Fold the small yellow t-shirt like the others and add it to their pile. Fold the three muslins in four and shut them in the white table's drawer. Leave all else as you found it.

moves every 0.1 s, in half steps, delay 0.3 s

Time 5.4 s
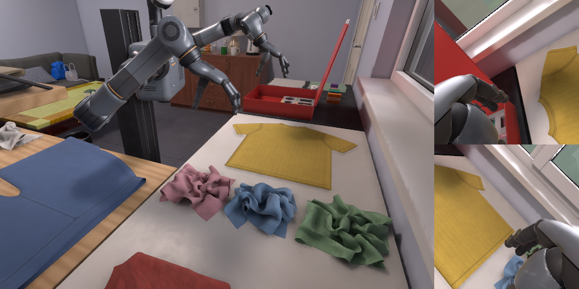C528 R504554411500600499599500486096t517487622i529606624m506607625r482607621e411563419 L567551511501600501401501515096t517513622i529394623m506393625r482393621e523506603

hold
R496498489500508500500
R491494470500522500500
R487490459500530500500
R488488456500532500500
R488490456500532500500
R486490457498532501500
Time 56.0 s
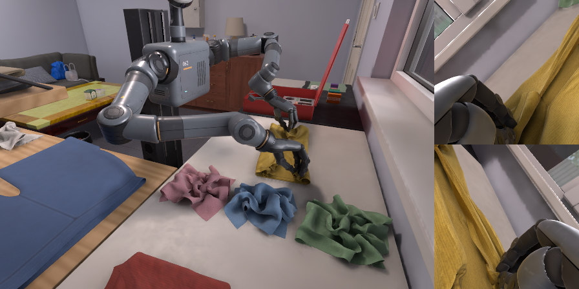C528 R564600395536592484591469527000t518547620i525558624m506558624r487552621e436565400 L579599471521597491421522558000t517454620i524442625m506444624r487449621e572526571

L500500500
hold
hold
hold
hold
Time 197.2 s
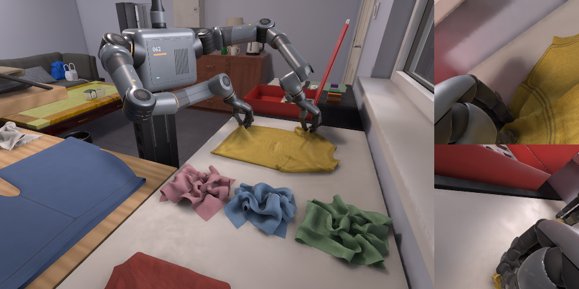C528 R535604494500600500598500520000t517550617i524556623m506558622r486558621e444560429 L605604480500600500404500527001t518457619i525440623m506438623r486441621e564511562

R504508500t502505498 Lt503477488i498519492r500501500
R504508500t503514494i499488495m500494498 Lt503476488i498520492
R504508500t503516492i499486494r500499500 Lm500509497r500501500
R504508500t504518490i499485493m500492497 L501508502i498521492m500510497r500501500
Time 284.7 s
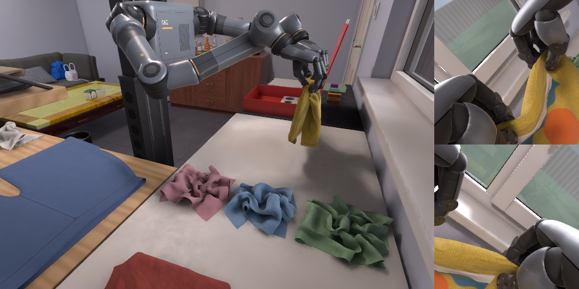C528 R577543420523596488585474454001t518545620i525562625m506563625r487557622e462539426 L591544452514596478449526582002t518457621i525438625m506440624r487446621e556513572

R536506483498498497500 L536502486498498497500
R536506483 L536502486498498497500
R537508485 L537504485496498498500
R539508483498500497500 L538506482497498499500
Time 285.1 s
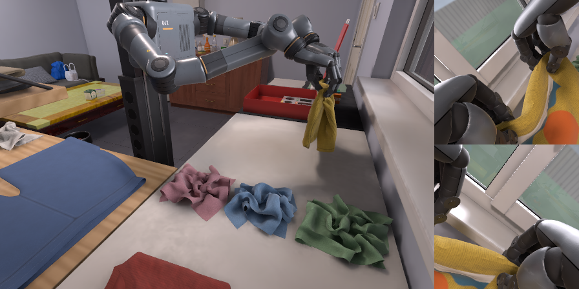C528 R586545415524596487585472456001t518545620i525562625m506563625r487557622e468535428 L600545448515596476448528581002t518457621i525438625m506440624r487446621e556513566

R539506483498498497500 L537506485499496498500
R538508482498498497500 L536504486
R535508484 L533506485496498498500
R518520491498500497500 L518520491
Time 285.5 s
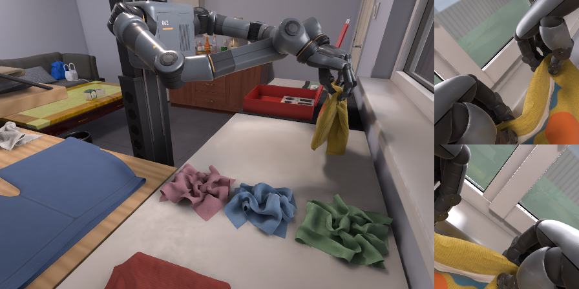C528 R595547412526596486585471456001t518545620i525562625m506563625r487557622e474532431 L608546444516596475447529580002t518457621i525438625m506440624r487446621e555513560

R501532502497500495500 L503532501496500498500
R493538504497500495500 L493538504495500496500
R490538503499500494500 L490538503495500496500
R484538508499498494500 L483538506495500496500
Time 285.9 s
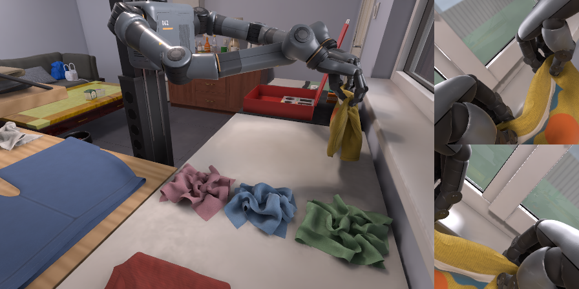C528 R599552410528595485584468457001t518545620i525562625m506563625r487557622e476532434 L612551442517595473447532579002t518457621i525438625m506440624r487446621e554515557

R474538511497500495500 L477538512495500496500
R471534513497500495500 L472536515493500497500e494532529
R470534516499500494500 L471536513493500497500
R472534515499500494500e464528494 L471536513496500498500
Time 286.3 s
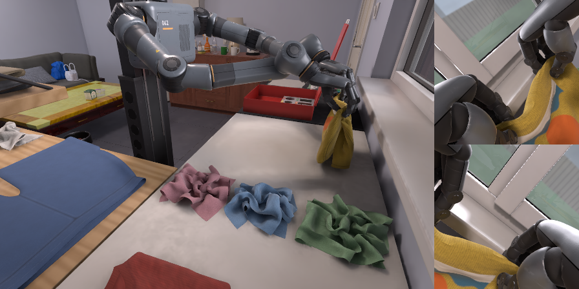C528 R596560411532593483583464458001t518545620i525562625m506563625r487557622e471539433 L609559444520593470448536577002t518457621i525438625m506440624r487446621e553523561

R471536513498500497500 L471538513496500498500
R469534511498500497500 L472536515496500498500
R469532514 L469534514496500498500
R467530515498498497500 L469530514496500498500
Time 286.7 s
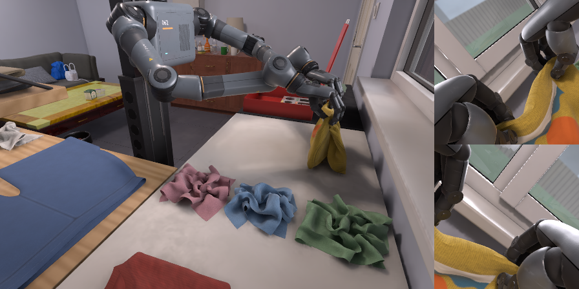C528 R590568414536592481582460458001t518545620i525562625m506563625r487557622e463545432 L603567446523592467449540576002t518457621i525438625m506439624r487446621e550531566

R467530515 L469530514496500498500
R469530514500500496500 L469530514496500498500
R469530514 L469532514497500499500
R469532514499500498500 L469532514497500499500
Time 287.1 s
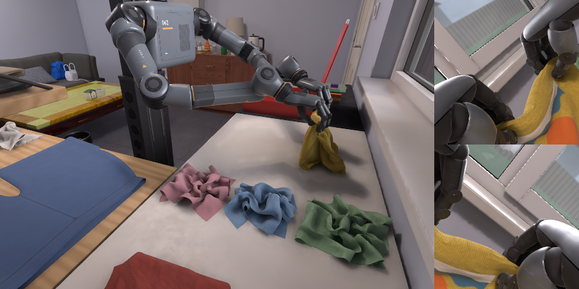C528 R583575417538590480581457460001t518545620i525562625m506563625r487557622e455552433 L596574450524590464450543575002t518457621i525438625m506439624r487446621e546539571

R469530514498500497500 L469530514496500498500
R469530514 L469532514496500498500
R469530514500500496500 L469532514
R469528514 L468528512497500499500e477524516
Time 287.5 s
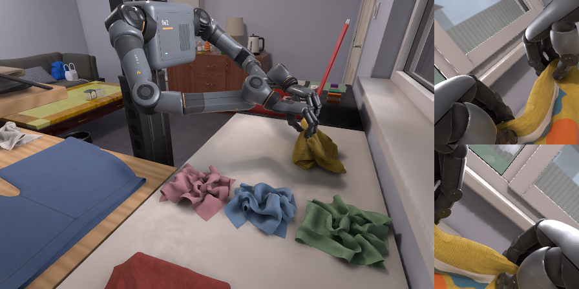C528 R576581420540589479579454460001t518545620i525563625m506563625r487557622e447557435 L589581453525589462450546574002t518457621i525438625m506439624r487446621e541547575

R471524513499500498500 L471526513496500498500
R471522513e472510503 L472526512
R471522513499500498500e470510504 L472524512499500498500
R471522513 L472524512i498524490
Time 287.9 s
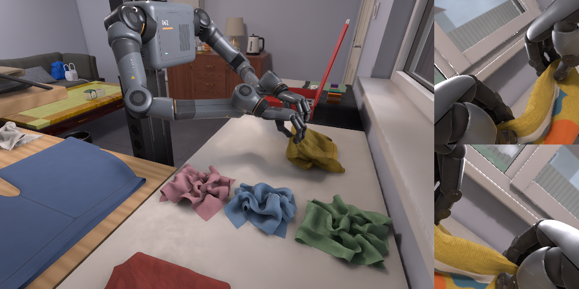C528 R569588423542588478578452460001t518545620i525563625m506563625r487557622e440562438 L582588455526588460451548573002t518457621i525438625m506439624r487446621e535553579

R469524511499500498500 L471526513497500499500
R472522512 L472524515
R472522512499500498500 L473524514499500498500
R472520512500500500500 L472522512
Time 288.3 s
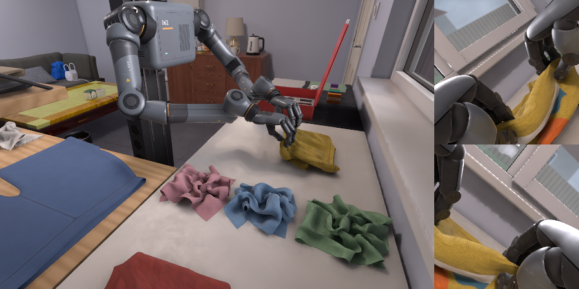C528 R563593426543587477578451461001t518545620i525563625m506563625r487557622e433564440 L576593458527587459451549572002t518457621i525438625m506439624r487446621e529558582

R474522511502500503500 L473522509503500501500
R474520511 L474520511504500502500
R476518510502500503500 L476520510505500504500
R485512507 L485512507
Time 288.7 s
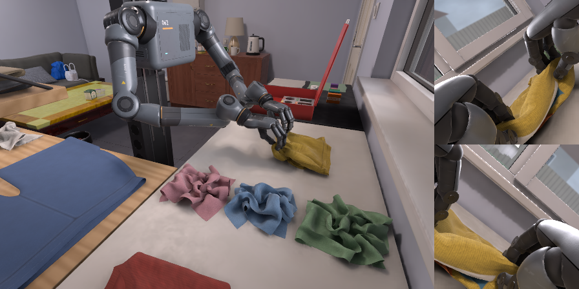C528 R557597428543587478578451460001t518545620i525563625m506563625r487557622e428566442 L570598461528587459451549572002t518457621i525438625m506439624r487446621e523562585

hold
hold
hold
L500500500
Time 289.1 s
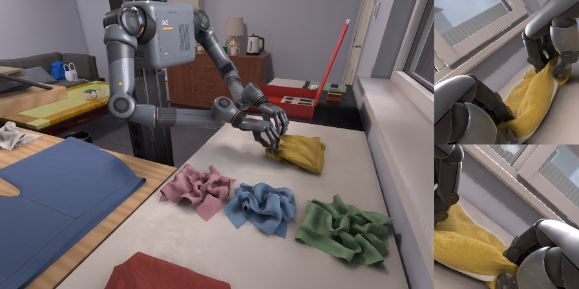C528 R553600430542588478579453460001t518545620i525563625m506563625r487557622e425567443 L567601462526588461451547573002t518457621i525438625m506439624r487446621e522563586

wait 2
Rt503523488 Lt503475488i498522491m500511496
Rt503522489i498479492m500489495 Lt502480491i498519493m500509497
R498500501t502521489i498480492 L498500501t502482493i499518494m500508497
Rt501514494i499484494m500491496r500500499 Lt501488495i499514495m500506497r500499500
Rt499500501i499491498m500494499r500502499 Lt499500500i499507498m500503499r500496500
Rt499489504i500497500m500497500r500504500 Lt499508502i500502499m500501500r499494500
